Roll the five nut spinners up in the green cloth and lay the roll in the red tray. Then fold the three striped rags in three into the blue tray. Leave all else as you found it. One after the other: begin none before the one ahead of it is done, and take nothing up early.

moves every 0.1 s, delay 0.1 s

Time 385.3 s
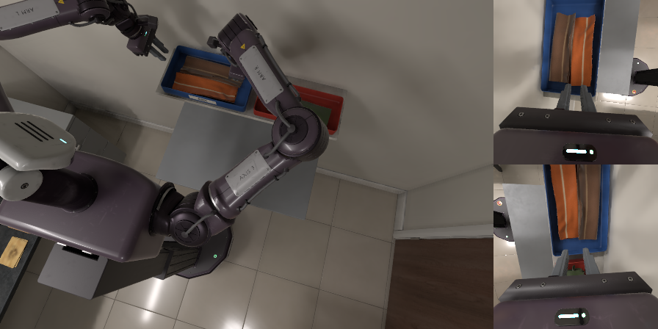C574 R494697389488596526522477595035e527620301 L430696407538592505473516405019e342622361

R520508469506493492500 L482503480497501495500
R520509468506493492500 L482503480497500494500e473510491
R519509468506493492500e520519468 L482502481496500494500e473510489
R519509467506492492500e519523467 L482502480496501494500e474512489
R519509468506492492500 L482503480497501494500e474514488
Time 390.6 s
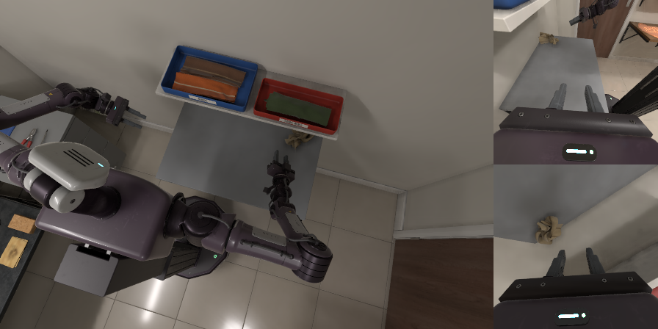C574 R539780347509544589416455531040e543686242 L392762376584547474471499404036e298684334

R499517499e500519501 L499518499e501518501
R500518499e500519501 L500518499e501518502
R500518499e500519501 L500518499e501519501
R499517499e500519501 L500518499e501519501
R499517499e500519501 L499517499e500519501
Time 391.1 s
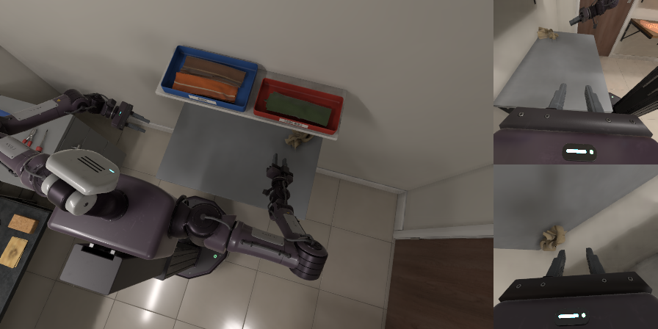C574 R539790347509544589416455531040e543697243 L392772376584547474471499404036e298695335

R500517499e500519501 L499517499e500518501
R500515499e500518499 L499516499e500518500
R499512499e498517495 L500511499e499517499
R499506499e499510496 L500505499e500510499
hold
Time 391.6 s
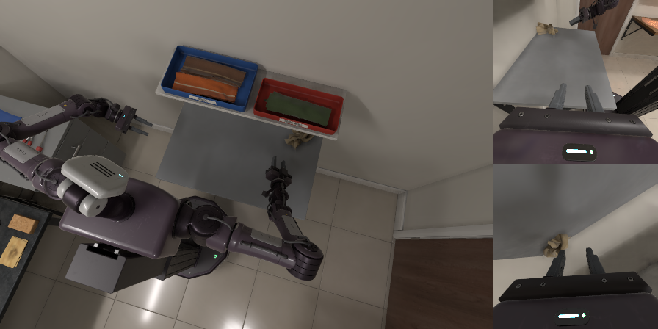C574 R539798347509544589416455531040e543706241 L392780376584547474471499404036e298705334

hold
hold
hold
hold
R500501502499504498500
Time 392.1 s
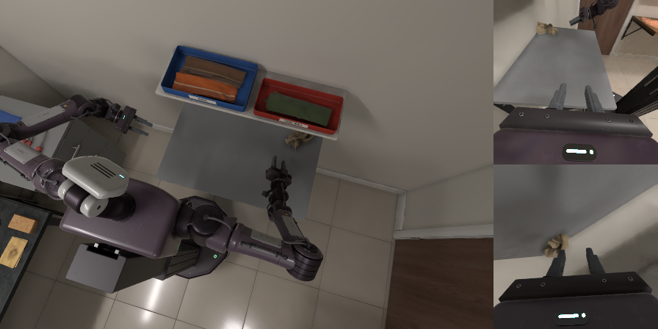C574 R539798347509544589416455531040e542707241 L392780376584547474471499404036e298705334

R501502505498508497500
R501503508497511496500
R502504509497513495500
R502504510496515494500
R501504509496516494500
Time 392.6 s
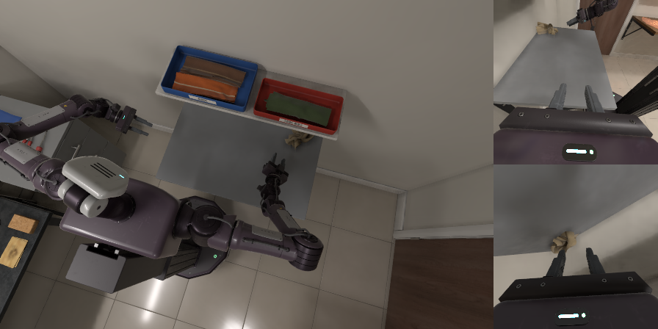C574 R540800351528547584421463548040e544709247 L392780376584547474471499404036e298705334

R501504509496516494500e502516528
R502504509496516494500e501518530
R502505508496516494500
R502502509496515493500
R501503508496515494500
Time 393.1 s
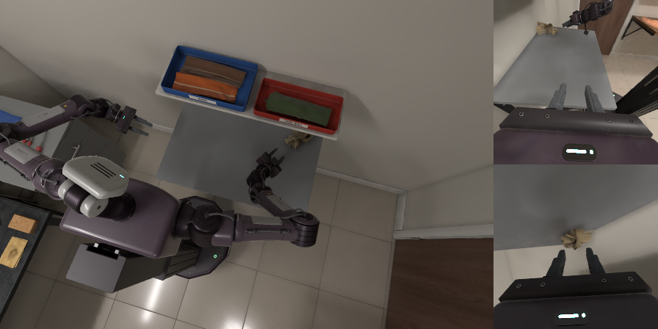C574 R541802356556548567435476572040e545718263 L392780376584547474471499404036e298706334

R500503509496516494500
R500504509496516494500
R500504509496516495500
R500503510496516496500
R500503511496516496500
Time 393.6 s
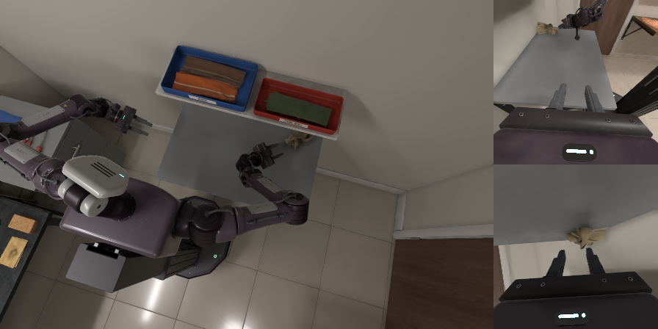C574 R542805362578546543458488590040e541727280 L392780376584547474471499404036e298705334

R499504511496517497500
R498504512496517498500
R498505513497517499500
R498505514497517499500
R497504514497517500500
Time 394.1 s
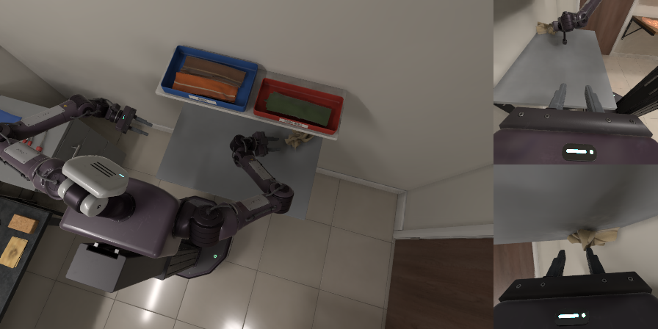C574 R541807370589544512488496599040e531742292 L392780376584547474471499404036e298705334

R498504515498516500500
R500504514498515500500
R501503513499515500500
R503502512500514500500
R504501510500513500500
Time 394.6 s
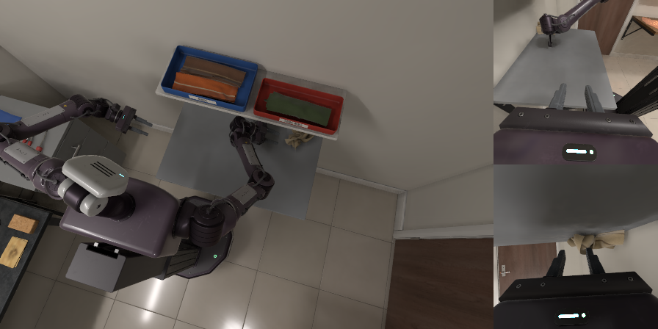C574 R541810378588544483519500598040e514751306 L392780376584547474471499404036e298705333

R504500509500511500500
R504500507500509500500
R502500503
hold
hold
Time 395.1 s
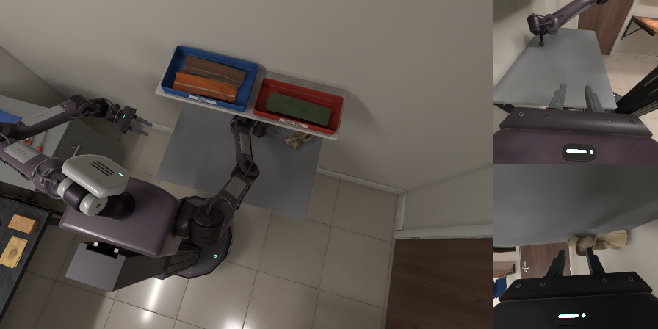C574 R542811382584543468535501594040e500751317 L392780376584547474471499404036e298706333

hold
R501499499
hold
R502501498501501500495
R506503496
R509505495500501501500
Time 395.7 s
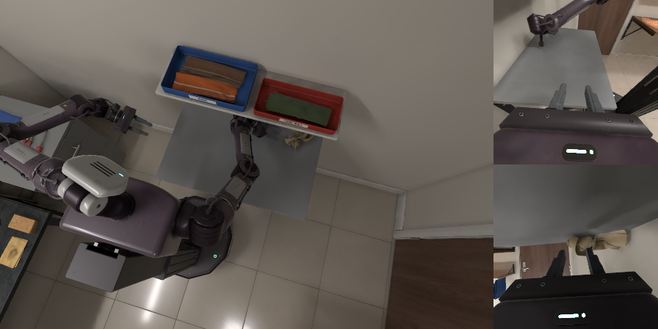C574 R543811382584543469535500594040e500751317 L392780376584547474471499404036e298706333

R511506495500502501500
R510507496
R509507496501501501500
R509506495
R509504494
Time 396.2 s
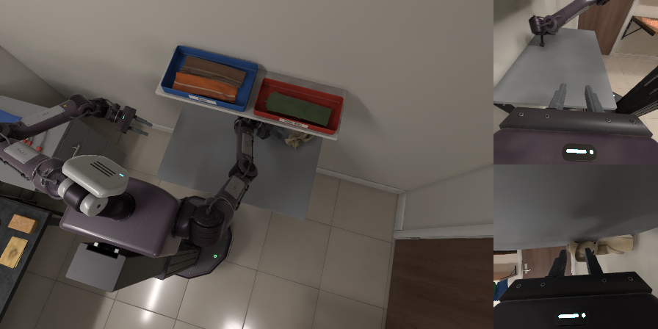C574 R548815380583545467537500593035e498752317 L392780376584547474471499404036e298706333

R508504495
R507503495
R506502496
R506502496
R506502496
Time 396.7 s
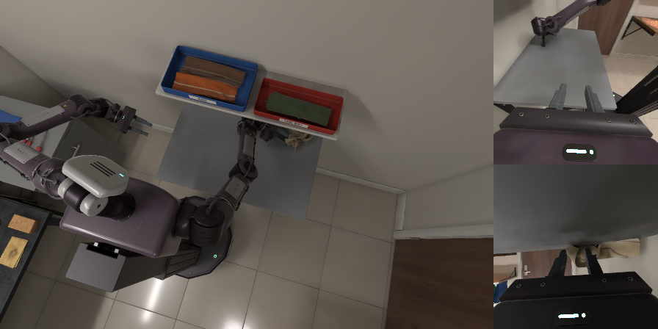C574 R552817379583545467537500593035e498752317 L392780376584547474471499404036e298706333

R506502495
R505501496500501500500
R502500497
hold
hold
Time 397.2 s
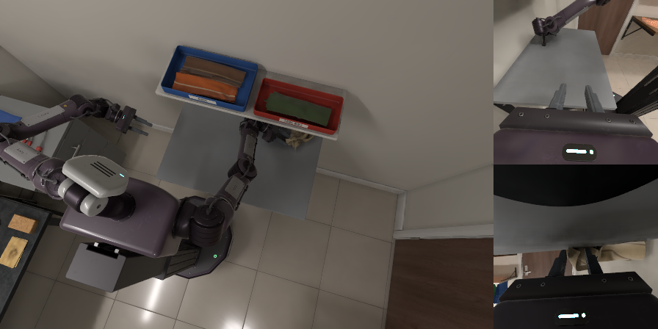C574 R554819378583545466538500592035e497752318 L392780376584547474471499404036e298706333

hold
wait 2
R501498497
R501498496
hold
hold
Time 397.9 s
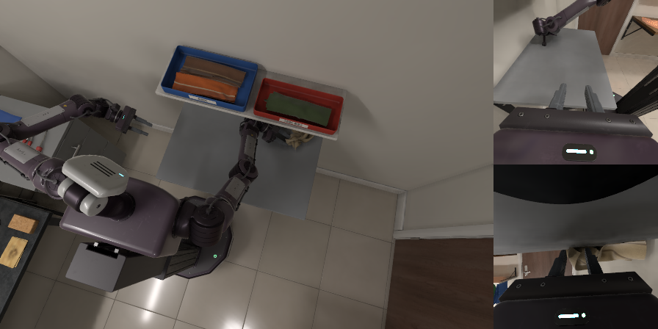C574 R554819377583545466538500593035e498752317 L392780376584547474471499404036e298706333

hold
R500498498500500500493
R500498497
hold
R500499496
R499498496
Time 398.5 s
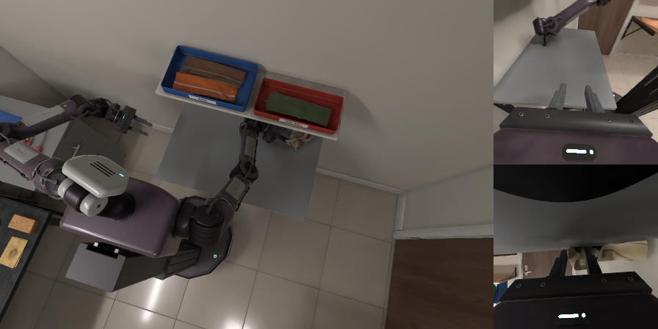C574 R554818377583545466538500593028e499753316 L392780376584547474471499404036e298706333

R500498497500500500493
hold
R500499498500500500493
hold
R500499498500500500495
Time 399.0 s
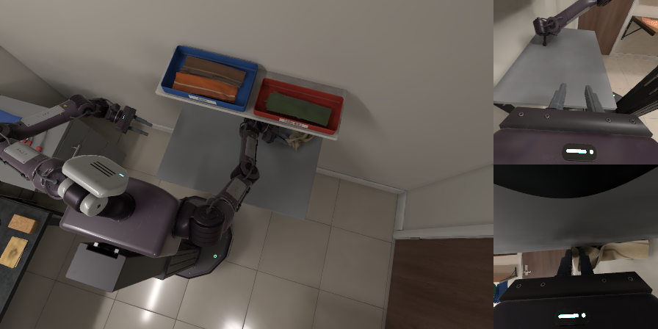C574 R554818376583545466538500593014e500753315 L392780376584547474471499404036e298706333

hold
R501498498501500501497
hold
R500499497500500500497
R499500498
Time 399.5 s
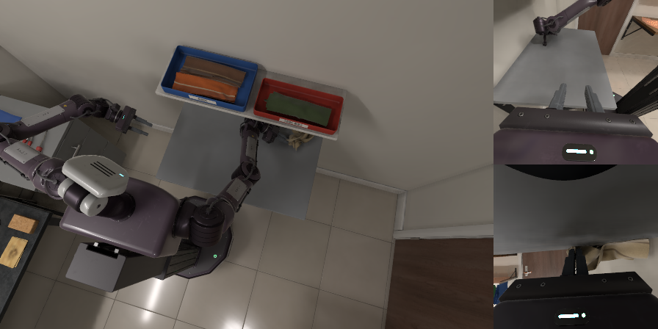C574 R554818376582546466538500592002e501753315 L392780376584547474471499404036e298706333

hold
R500499499500500500504
hold
hold
R498494498500498500500
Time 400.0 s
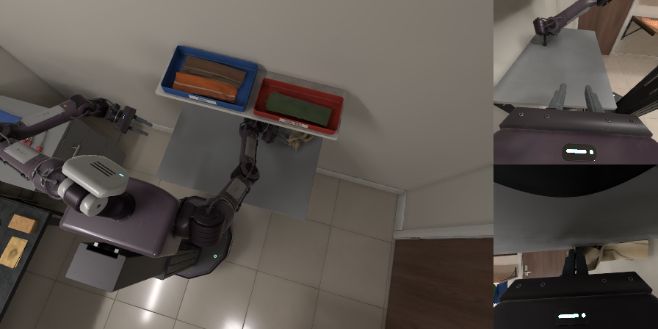C574 R554818377583545466538500593002e500753315 L392780376584547474471499404036e298706333

R493490498501497500500
R491489497501497501500
R490489497500497501500
R490488498500496500500
R489488498500495500500
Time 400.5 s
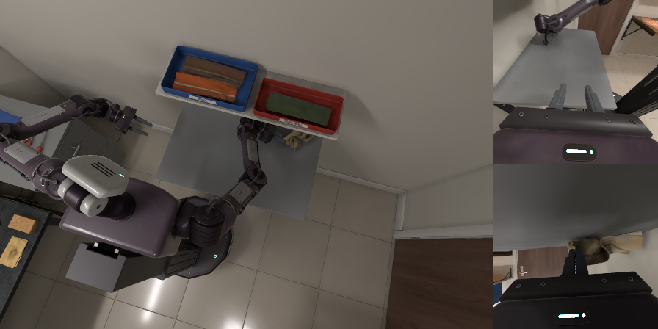C574 R549813376584546471532500595002e507753310 L392780376584547474471499404036e298706333

R489488496499493501500
R490487493499490501500
R491488490499487501500
R492490488498485501500
R493492487497484501500
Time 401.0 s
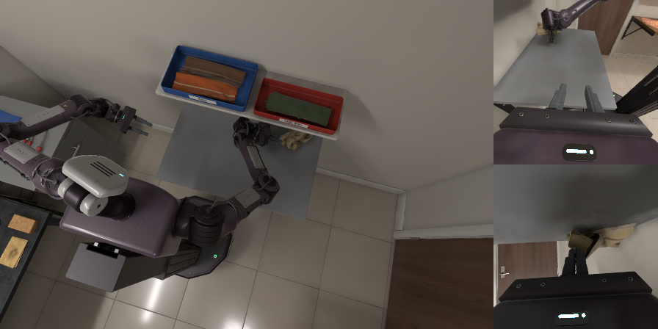C574 R544807373587547487513502599002e519751301 L392780376584547474471499404036e298706333

R493492488497483501500
R492492488498483500500
R492492488498483500500
R492492489497483501500e517483484
R492492489496484501500
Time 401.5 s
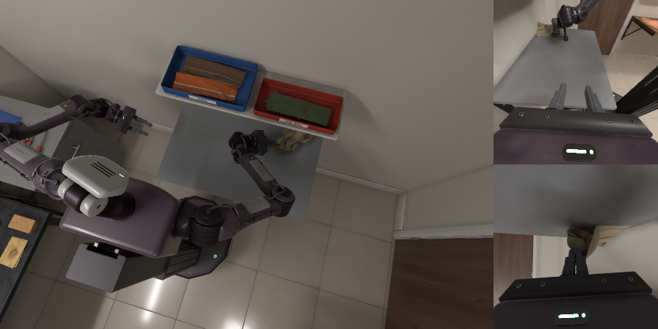C574 R539803367587548514481507598002e532743289 L392780376584547474471499404036e298706333

R492493490496484500500
R492494490495484499500
R492493491495484499500
R491493492494484499500
R491494493493485499500
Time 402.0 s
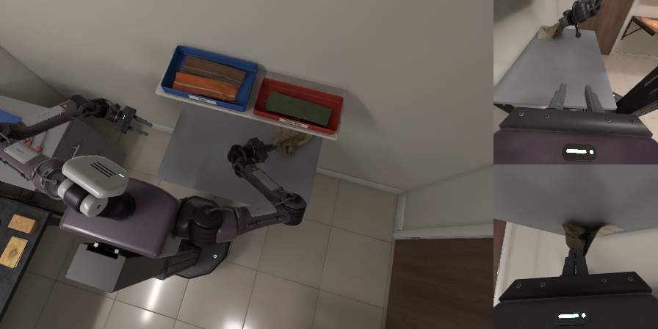C574 R534799362579550535452516586002e539732281 L392780376584547474471499404036e298705334

R491495494493485499500
R491495494493485498500
R491495493492485498500
R491494493492485498500
R491495493492485498500
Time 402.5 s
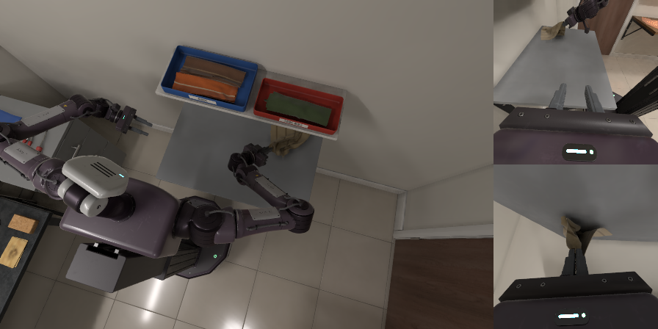C574 R529796359569554549431529566002e543724274 L392780376584547474471499404036e298705334

R491495494493485498500
R491496493493485498500
R491495493492484498500
R490496492492484498500
R490496492492485498500
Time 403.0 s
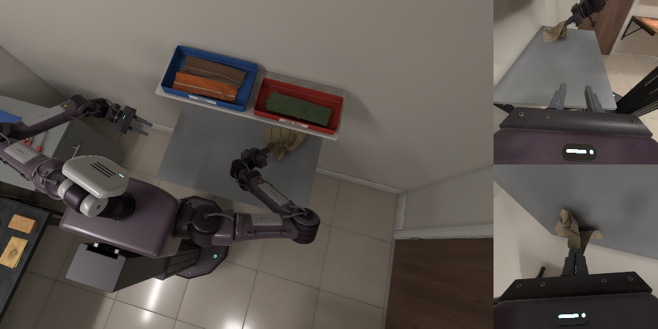C574 R524793356555559559416540538002e546717266 L392780376584547474471499404036e298705334

R490495493493485498500
R489495493493485498500
R488495494492485498500
R487495495492485497500
R486495495492486496500
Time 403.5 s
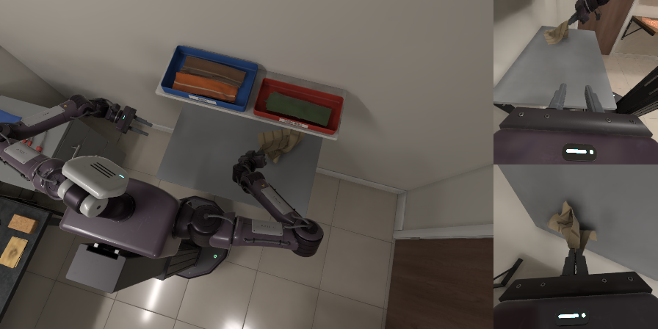C574 R518791353540566563412547506002e546712257 L392780376584547474471499404036e298705334

R485494496492486496500
R484493498492485496500
R483493498491485496500
R481493499491486495500
R481493499492486495500
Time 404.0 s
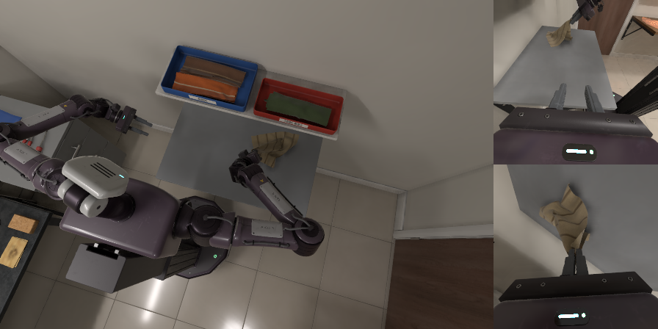C574 R509787352528574562419552474002e546710257 L392780376584547474471499404036e298705334

R481493499492486495500
R481493499492486495500
R482493499492486495500
R482493499492486495500
R482493499492486495500
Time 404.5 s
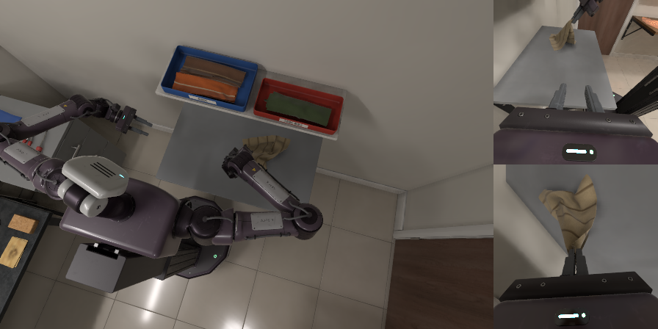C574 R498784352519580556435553446002e546711268 L392780376584547474471499404036e298705334

R482493499492486494500
R482493498492487495500
R486494499494490496500
R490496499495493497500
R495497498497496498500
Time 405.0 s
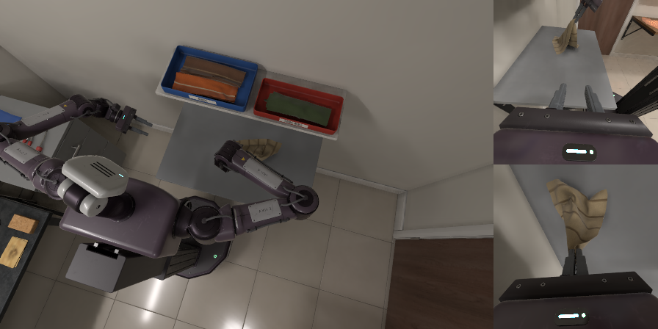C574 R489780352514586549454550426002e544711283 L392780376584547474471499404036e298705334

hold
R500500499
hold
hold
R500498499e502495500 L500499499
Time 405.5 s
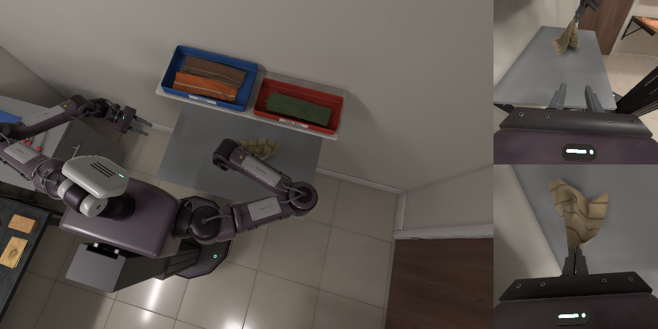C574 R489780352514587548457549424002e543710286 L392780376584547474471499404036e298705334

R500494499e502492500 L500495499
R500489499e501490499 L500489499e500491501
R500485498e500485499 L500484499e501487501
R500480499e500479499 L500480498e501480502
R500476499e500475500 L500475499e501475502
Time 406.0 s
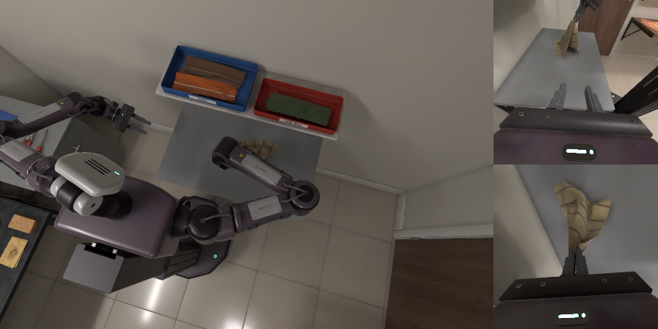C574 R489774352514587548456549424002e544705285 L392775376584547474471499404036e298701334

R500472499e500473500 L500471499e501474501
R500468499e500473500 L500469499e500475500
R500472498500500500500e500476500 L501473499e500476501
R500475498e500477500 L501475498e501477502
R500477499e500478500 L501477498e501478502
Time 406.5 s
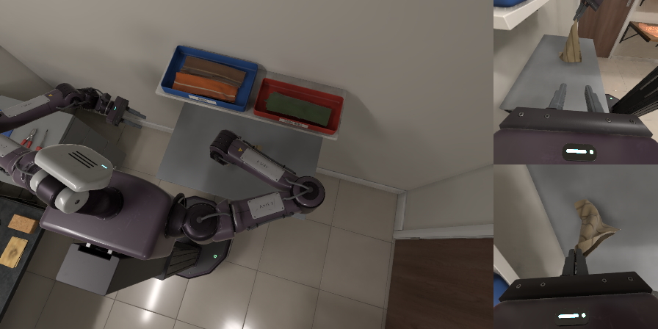C574 R489759352514587548456549424002e544691285 L392760376584547474471499404036e297688333

R500478500e500478500 L500478499e501478503
R500477499e500478500 L500477499e501477502
R500477499e500478500 L500476499e501477502
R500477499e500478500 L500477498e501477502
R501477499e500477500 L500477498e501477503
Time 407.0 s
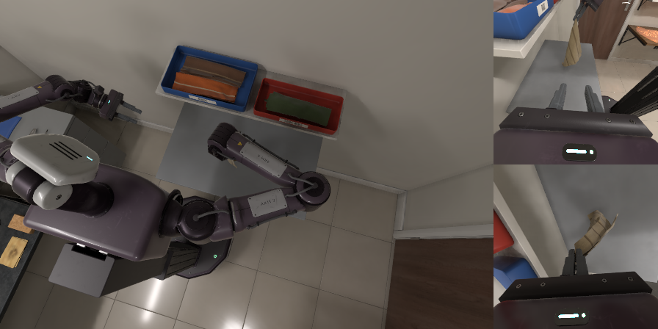C574 R489747352514587548456549424002e544679285 L392747376584547474471499404036e297675333

R500478498e500478500 L501478499e502478503
R500477498e500478500 L501477499e501478503
R500477499e500478500 L500477499e501477502
R500479499e500478500 L500478499e502477503
R500483499e500480500 L500483498e503478505
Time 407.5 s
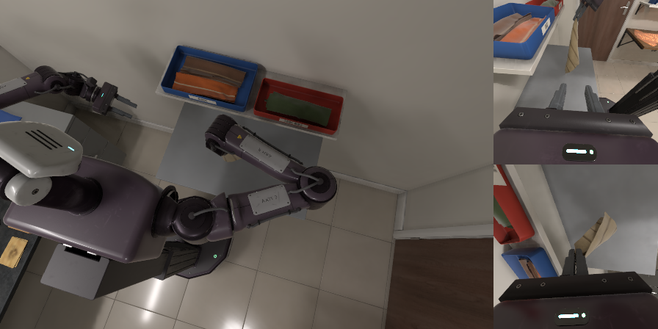C574 R489735352514587548456549424002e544666285 L392735376584547474471499404036e297663333

R500488499e500485500 L500488498e502484504
R500493498e501492500 L500493499e501492502
hold
R501499499
hold
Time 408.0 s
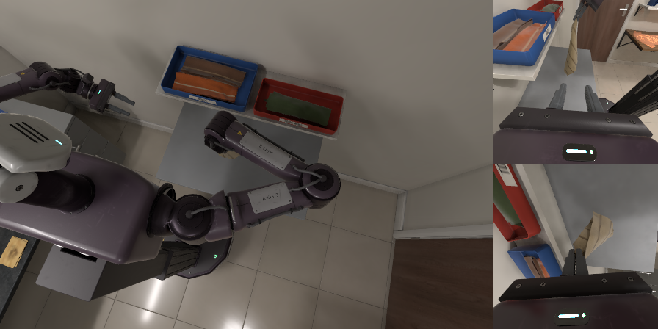C574 R489730352514587548457549424002e544660285 L392731376584547474471499404036e298656334

hold
hold
hold
hold
hold
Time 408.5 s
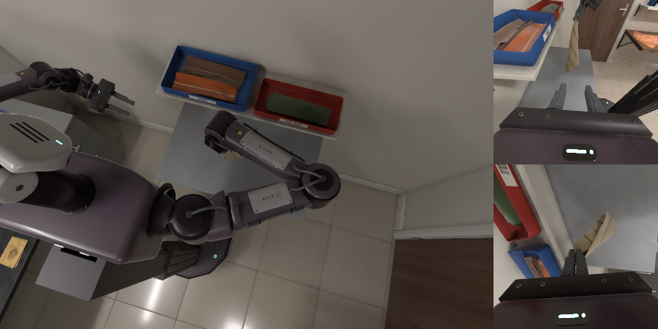C574 R489730352514587548456549424002e544660285 L392731376584547474471499404036e298656334

hold
hold
hold
hold
hold
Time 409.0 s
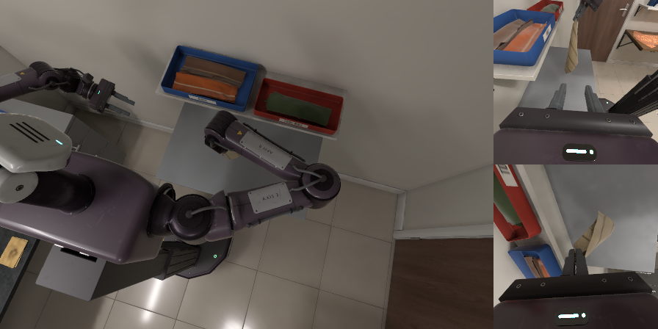C574 R489730352514587548456549424002e544660285 L392731376584547474471499404036e298656334

hold
hold
hold
hold
hold
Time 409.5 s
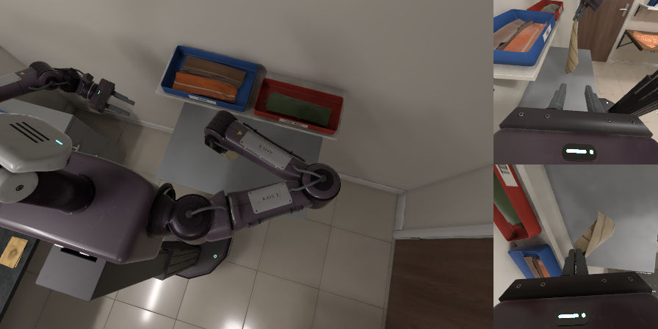C574 R489730352514587548456549424002e544660285 L392731376584547474471499404036e298656334

hold
hold
hold
hold
hold
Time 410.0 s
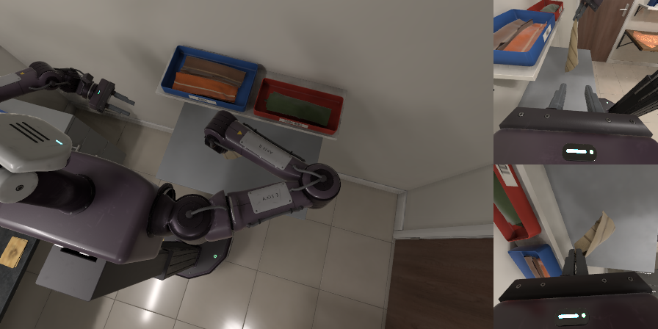C574 R489730352514587548456549424002e544660285 L392731376584547474471499404036e298656334

hold
hold
hold
hold
hold
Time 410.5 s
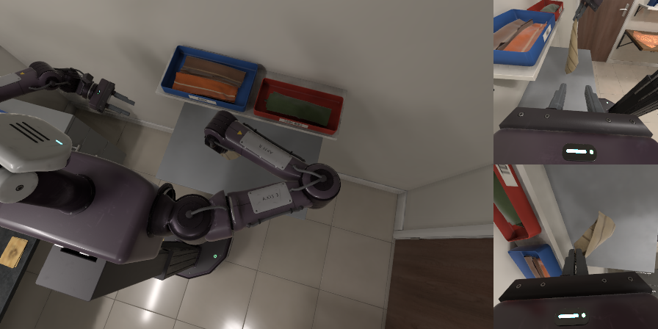C574 R489730352514587548456549424002e544660285 L392731376584547474471499404036e298656334

hold
hold
hold
hold
hold
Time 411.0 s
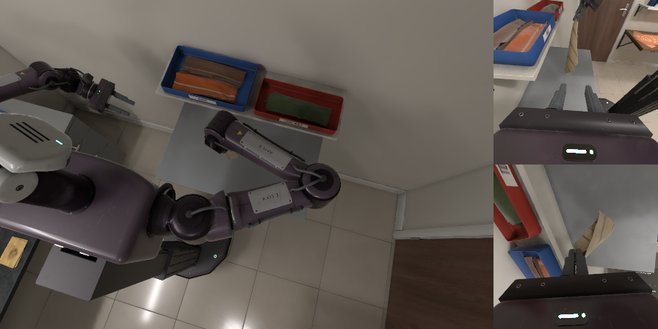C574 R489730352514587548456549424002e544660285 L392731376584547474471499404036e298656334

hold
hold
hold
hold
hold
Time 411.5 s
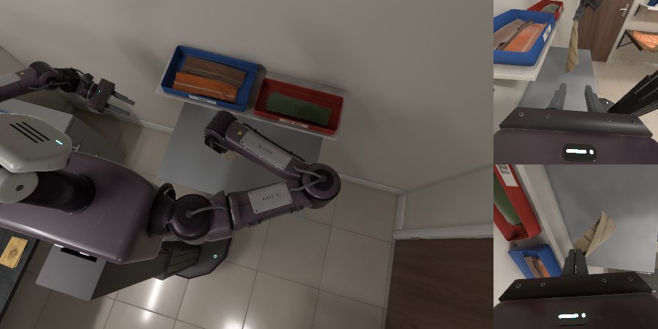C574 R489730352514587548456549424002e544660285 L392731376584547474471499404036e298656334

hold
hold
hold
hold
hold
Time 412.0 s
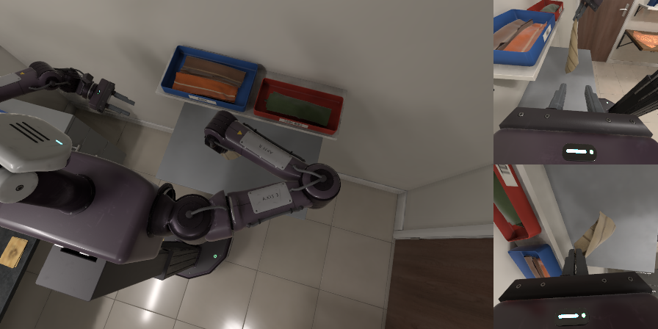C574 R489730352514587548456549424002e544660285 L392731376584547474471499404036e298656334

hold
hold
hold
R499499499
R497498499496503500500e494492519 L502502498500500499500
R494496500492506500500e489481535 L503504497500499498500
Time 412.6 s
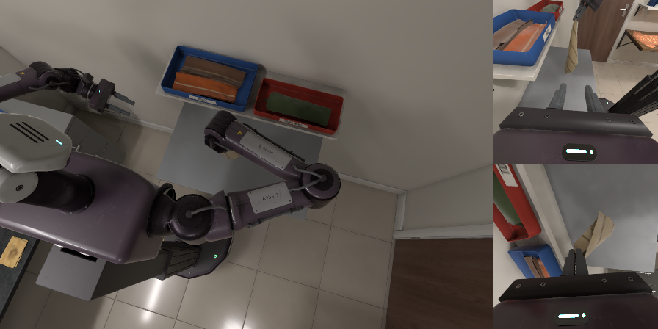C574 R489730352514587548456549424002e544660286 L392731376584547474471499404036e298656334

R493494502490508499500e482466542 L503506498500499497500
R493494502488510498500e477459542 L503507498499499497500
R493493501488510498500e475462536 L503508496499499497500
R493493500488510498500e475468530 L504508496500498497500
R493494499488510499500e474474526 L505507495500498497500
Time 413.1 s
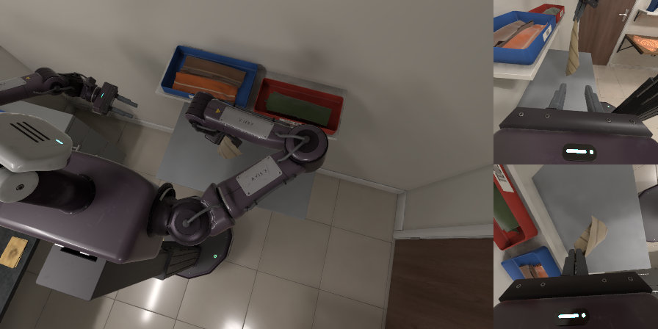C574 R485728354521594528445535424002e534643305 L394735375587543475472500404036e299657335

R493494499488510499500e474478523 L505507495500499497500
R493493500489510499500e474480520 L505507496500499497500
R493493501489510499500e473482518 L505508497499498497500
R492493501489510499500e473485517 L504508497499498497500
R492493500489511499500e473487516 L504507497500499497500
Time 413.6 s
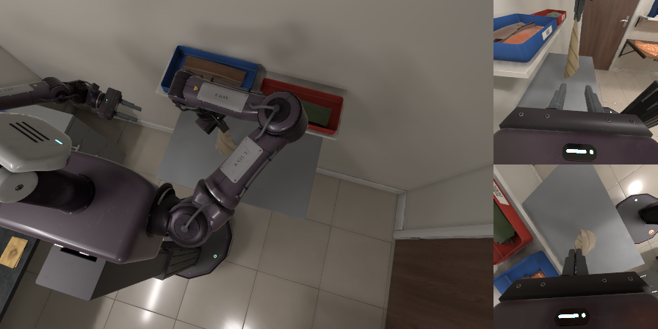C574 R481725354527596502432520430002e519630317 L396739374590537477475500403036e300660337

R492494500490512500500e476489513 L505507496500499497500
R492494500492512501500e479491510 L505507496500498497500
R494495499494513501500e481492508 L505507496500498497500
R494496499495514501500e484492506 L505507496499499497500
R494497499496515501500e487494504 L505507496499499497500e504511504
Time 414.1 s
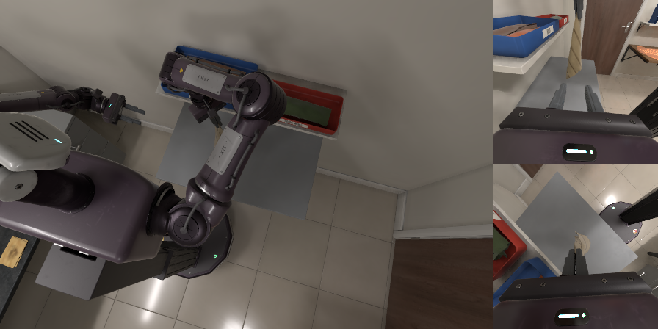C574 R476721355525595479417509445002e507624323 L398744373593532479478501402036e301662339

R495497499497515501500e489494503 L505508497500498497500e504511503
R494497499497515502500e491495502 L504508497500498497500
R494497499498515502500e491495502 L504507496500499497500
R494497499498515501500e492496502 L505508496499499497500
R494496499497515501500e492497502 L505507497499498497500
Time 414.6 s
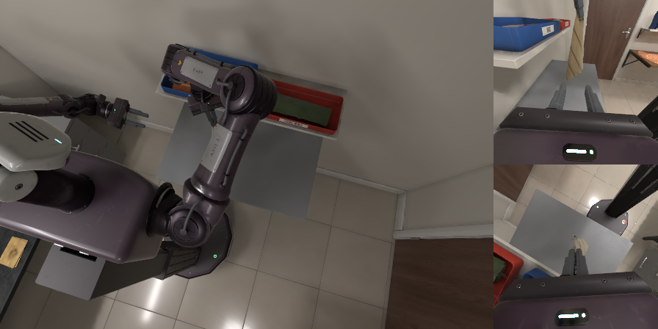C574 R472720356514593467405504470002e502620324 L400748371595526481480501402036e303667340

R494497499497515502500e494498502 L505507497500498497500
R494497500497515502500 L504507497500499497500
R494496500497515501500 L504507496500499497500
R494497499498515501500 L505508496499498497500
R494497499498515501500e502503500 L505508497499498497500
